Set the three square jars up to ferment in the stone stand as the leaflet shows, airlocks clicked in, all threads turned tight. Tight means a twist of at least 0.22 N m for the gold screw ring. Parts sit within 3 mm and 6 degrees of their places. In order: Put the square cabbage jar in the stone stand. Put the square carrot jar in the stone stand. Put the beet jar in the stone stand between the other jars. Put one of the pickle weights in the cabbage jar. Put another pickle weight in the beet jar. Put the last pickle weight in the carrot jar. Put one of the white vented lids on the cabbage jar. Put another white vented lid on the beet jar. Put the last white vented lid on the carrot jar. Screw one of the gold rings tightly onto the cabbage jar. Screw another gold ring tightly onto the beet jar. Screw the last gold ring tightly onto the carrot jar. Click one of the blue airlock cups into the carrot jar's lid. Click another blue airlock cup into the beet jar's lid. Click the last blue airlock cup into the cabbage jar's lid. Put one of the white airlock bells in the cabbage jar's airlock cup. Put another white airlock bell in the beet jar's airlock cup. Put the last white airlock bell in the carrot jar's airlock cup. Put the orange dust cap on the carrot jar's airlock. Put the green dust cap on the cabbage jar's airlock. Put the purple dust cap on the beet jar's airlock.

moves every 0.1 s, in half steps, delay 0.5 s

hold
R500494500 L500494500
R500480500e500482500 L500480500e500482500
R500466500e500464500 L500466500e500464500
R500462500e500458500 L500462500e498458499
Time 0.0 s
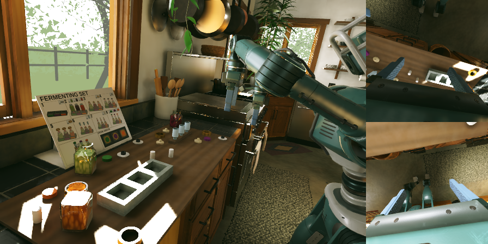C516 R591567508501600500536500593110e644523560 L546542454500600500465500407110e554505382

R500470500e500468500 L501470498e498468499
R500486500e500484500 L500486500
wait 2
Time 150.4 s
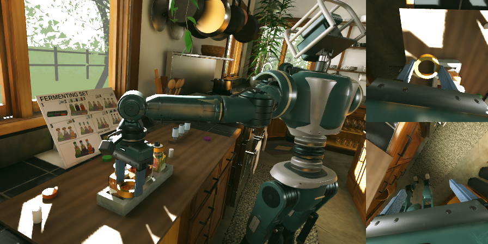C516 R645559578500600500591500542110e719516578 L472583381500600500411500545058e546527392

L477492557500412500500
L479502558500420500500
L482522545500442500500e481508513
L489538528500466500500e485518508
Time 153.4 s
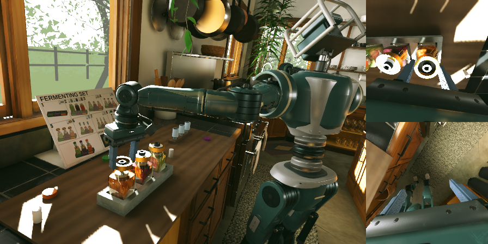C516 R645559578500600500591500542110e719516578 L462584406496600504436500423058e538526396

hold
hold
hold
hold
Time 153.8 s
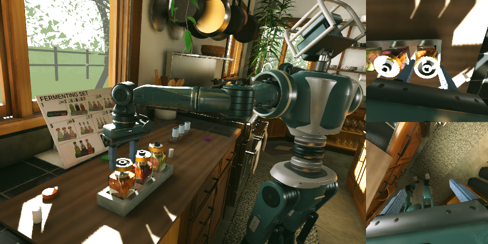C516 R645559578500600500591500542110e719516578 L463585406500600499436500424058e536526397

L497502500
L497506500500508500500
L500506500500546500500
L499504502500588500500e501508498
L499504502498608499500
L499504502500612500500
L500504503500614500500e498504499
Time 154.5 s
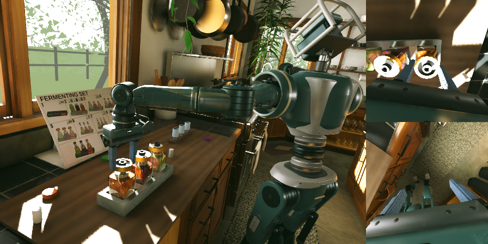C516 R645559578500600500591500543110e719516578 L463585405500600500434500425058e536526397

L500504503501614498500
L500504503501614498500
L500504503501614498500e500502500
L500504503498612499500
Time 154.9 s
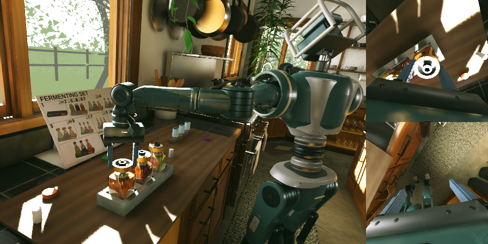C516 R645559578500600500591500543110e719516578 L463585405500600499401500487058e536526397

L500504503500614497500e500504500
L502506501500614497500
L502506501501614498500e498504499
L502506501501614498500
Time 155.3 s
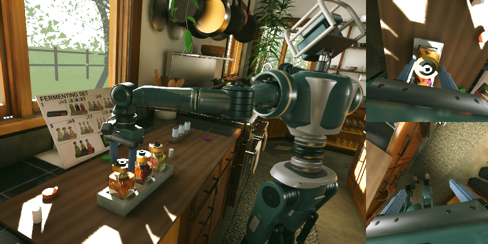C516 R645559578500600500591500542110e719516578 L462585405500600500424500565058e536526397

L502506501498612499500e498502499
L502504501498614499500
L503506500500614497500e501502498
L503506500500614497500
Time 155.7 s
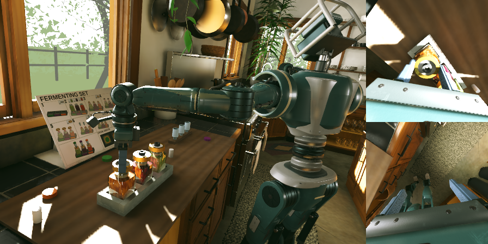C516 R645559578500600500591500542110e719516578 L462586405500600500498500600058e536527397

L503506500500612497500e498504499
L503506500501612498500
L503504500501614498500e498502499
L500504500498614499500
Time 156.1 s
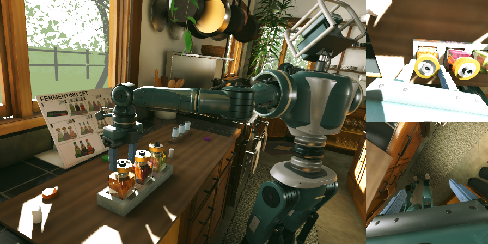C516 R645559578500600500591500542110e719516578 L462586406500600500573500568058e536527397

L500506500498614499500e498502499
L500506500500614497500
L500506500500612497500e497504500
L500506500500612497500
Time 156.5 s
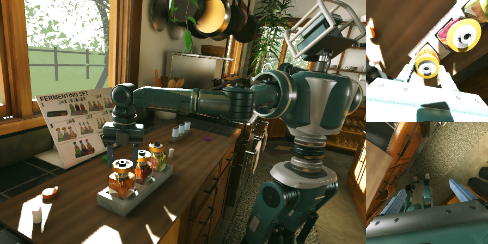C516 R645559578500600500591500542110e719516578 L463586406500600500600500492058e537527397

L500506500498608499500e498502499
L500504500498568499500
L500504500498524499500
hold
